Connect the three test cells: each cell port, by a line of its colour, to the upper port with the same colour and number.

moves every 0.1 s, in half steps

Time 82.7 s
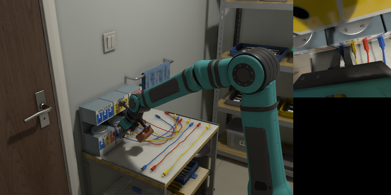C523 R468686559458586528556500583012

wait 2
R492498504
R498498500
R502498498
R506498494
hold
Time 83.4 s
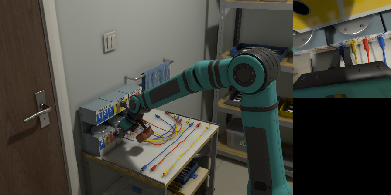C523 R468687559456585530556500583012

hold
hold
R506494494500500500510
R506490494500500500508
R508482494500498500500
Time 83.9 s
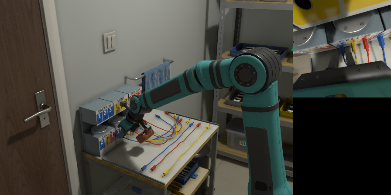C523 R468686559456585530556500583020

R508478494500496500500
R515478489500488500500
R523478481500480500500
R535478472500468500500
R544480462500460500500
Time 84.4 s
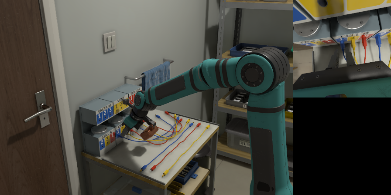C523 R473682555453585524545500589020

R546482454500454500500
R547484450500452500500
R543490446500450500500
R541494442500450500500
R539498440498450500500
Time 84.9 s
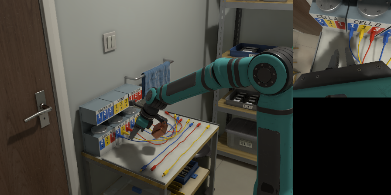C523 R481680546448585509516500599020

R537500440500450500500
R539500440500450500500
R537502438500450500500
R539502438500450500500
R539504438500452498500
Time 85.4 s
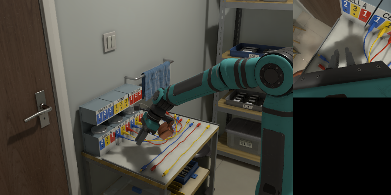C523 R489681533448585489478499598020

R539506438500452498500
R539506438500450498500
R539508440498450500500
R541508440498450500500
R541510440498452500500
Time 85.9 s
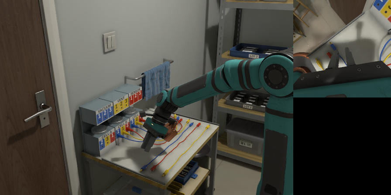C523 R496682521455585473449500586020

R541510440500450498500
R541512440500450498500
R539516444500452500500
R532532458500458500500
R521546471500466500500
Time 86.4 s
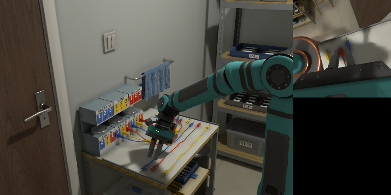C523 R504686510466585460423500564020

R511544485
R506530492
R504514496
R502506498
hold
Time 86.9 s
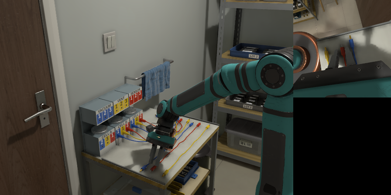C523 R506692508470585457418500557020

hold
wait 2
R500500500
R500504500
R502506500
R502508500
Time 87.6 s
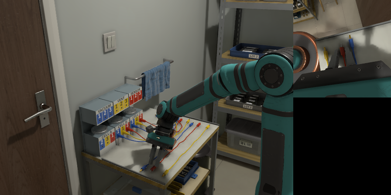C523 R506694508470585457418500557020

R502510500
R500512500500498500500
R500512498
R500510498
R502508498
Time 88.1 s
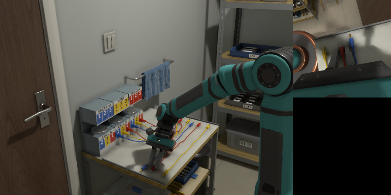C523 R505696508471585457417500556020

hold
hold
hold
hold
R500498500500500500480
hold
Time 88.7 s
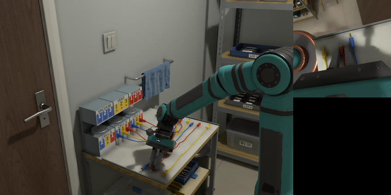C523 R506697509471585457417500556013

hold
hold
R500490498502506500500
R500476500500514500500
R496460502500526500500
R492450508500536500500
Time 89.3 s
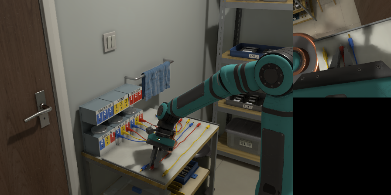C523 R505694509468585459421500561012

R485452515500542502500
R477460523500546502500
R468472530500548502500
R464480536500550502500
R462484538500550502500
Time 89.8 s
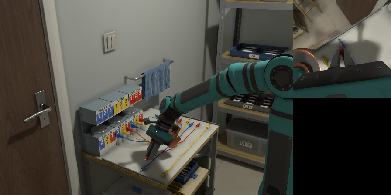C523 R500687514456585471444500583012

R462486538500550502500
R462486538500550502500
R462488540500548502500
R462490540500548502500
R462492540500548500500
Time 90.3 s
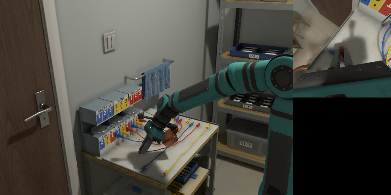C523 R493685521449585485473500596012

R464494540502550500500
R464494540502550502500
R464496540502550502500
R464496542500548502500
R464498542500548502500
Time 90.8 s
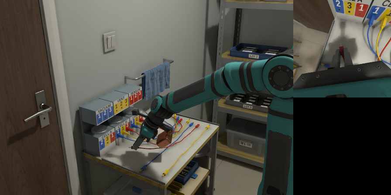C523 R485684529447584504508500600012

R466498540500548502500
R464500542502550500500
R460502544502550500500
R452506546502546502500
R446508545500540502500
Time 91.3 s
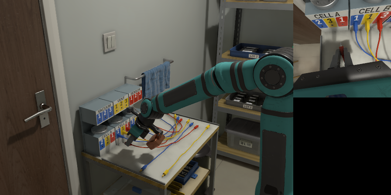C523 R476685540452584524544500590012

R452508538500530502500
R467506526
R483502513
R492498506
hold
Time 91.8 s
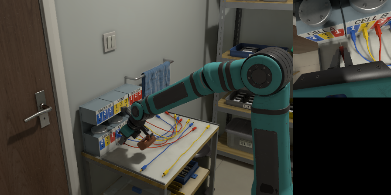C523 R470686545455584530555500583012

R500498502500502500500
hold
R502498500
hold
hold
R492498506
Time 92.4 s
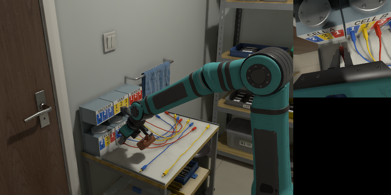C523 R469687545455584530556500583012

R483498511
R477498515
R477498515
R481496513
R483496511
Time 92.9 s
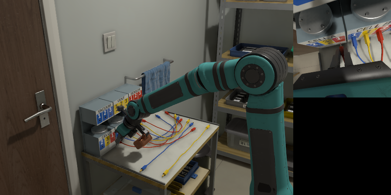C523 R465687548455584530556500583012

R488496509
R490498507
hold
hold
hold
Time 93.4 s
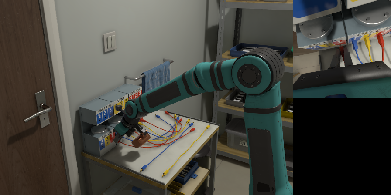C523 R464686549456584530556500583012

R490498507
R483498511
R477498515
R477498515
hold
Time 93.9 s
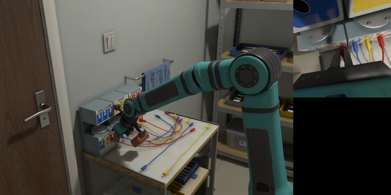C523 R462686550457585529556500583012

hold
hold
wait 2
R494500504
R498500500
R502500498
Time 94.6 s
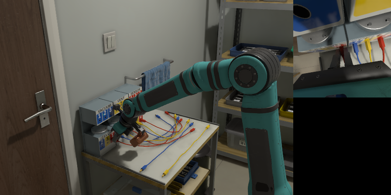C523 R462686550457585529556500583012

R506498496504500504500
hold
R506498496
hold
hold
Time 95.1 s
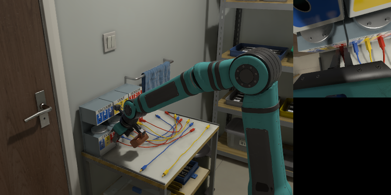C523 R462687550455584531556500583012

R506494494500500500510
R506490494500500500508
R506482494
R508480494500496500500
R517478489500490500500
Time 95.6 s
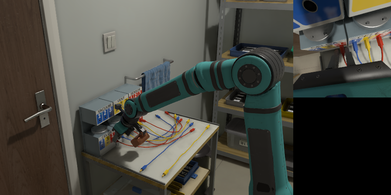C523 R463685549455584531556500583020

R527478479500480500500
R540476468500470500500
R550476458500460500500
R557480451498454498500
R561486447498452498500
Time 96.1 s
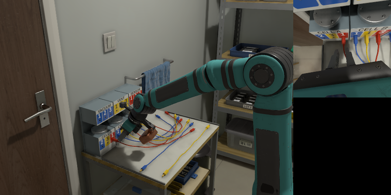C523 R471681543450584521537500593020

R561492443500450500500
R561496441500450500500
R561498441500448500500
R561500441500448498500
R563502441500448498500
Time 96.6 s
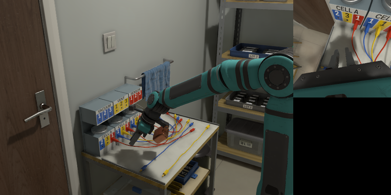C523 R483680532446584502503500600020

R563504441500450498500
R563504441500450498500
R563504441500450500500
R563506441500450498500
R565506441500450498500
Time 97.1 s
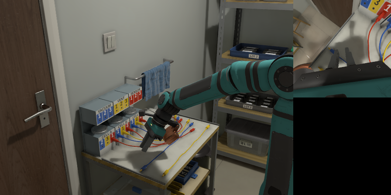C523 R496681520450585483468499595020

R565506441500450498500
R565508443498450498500
R565508443498450498500
R565508443500448498500
R565512443500448500500
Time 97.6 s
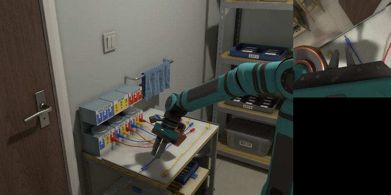C523 R509683508459585467437500577020

R563516445500450500500
R550532458500458500500
R533546472500468498500
R517544485500480498500
R506532494
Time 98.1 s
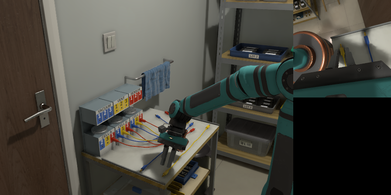C523 R518690501470585457418500557020

hold
R502506498
hold
hold
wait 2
R502502500
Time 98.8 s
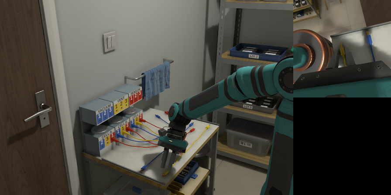C523 R518692500471586457417500556020

R502506498
R502510498
R502512498
R502512500
R502512500
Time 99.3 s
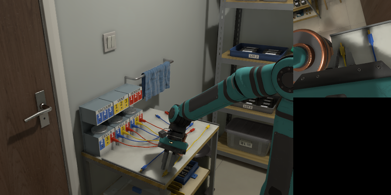C523 R518695500471586457417500556020

R502510500
R502510498
hold
hold
hold
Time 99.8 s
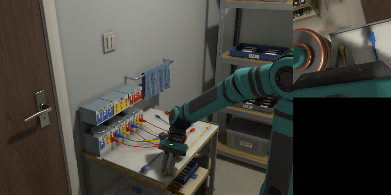C523 R518697500471586457417500556020

hold
R500498500500500500480
hold
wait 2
R502490498500504500500
R500476498500510500500
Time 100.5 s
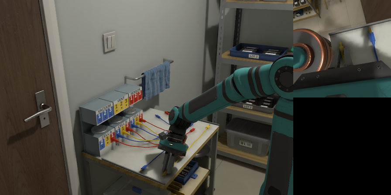C523 R518697500471585457417500556012

R496460502500522500500
R486448507498532500500
R473448517498542500500
R459460526498546500500
R448474531498550500500
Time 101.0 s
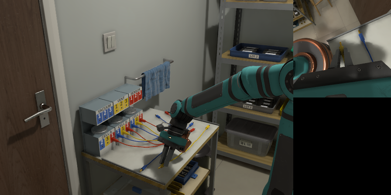C523 R515688503463585464431501573012

R442482537498550500500
R440484539498552502500
R440486539498552502500
R440488539498552502500
R440490539498550500500
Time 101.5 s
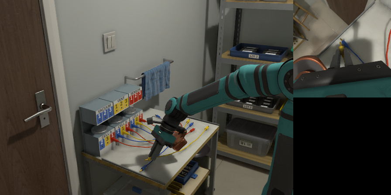C523 R502685511452585478462503592012

R440490539498550500500
R440492539498550502500
R442492539498552502500
R442494539498552502500
R442496539498552502500
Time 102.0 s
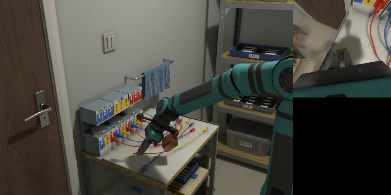C523 R490684519447585494497505600012

R442498541500550502500
R442498541500550502500
R444498541500550502500
R442500541498550502500
R438502545498550502500
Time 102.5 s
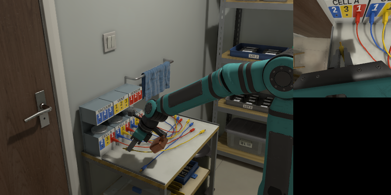C523 R478684527448584513532506595012

R436506547498546502500
R436508547500540502500
R446508539500528502500
R463506526500516502500
R481502513
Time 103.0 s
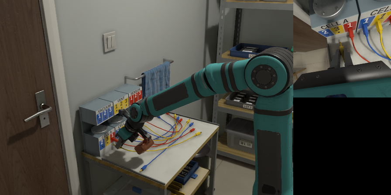C523 R466686536452584525555507583012

R494500506
R498498502
hold
hold
hold
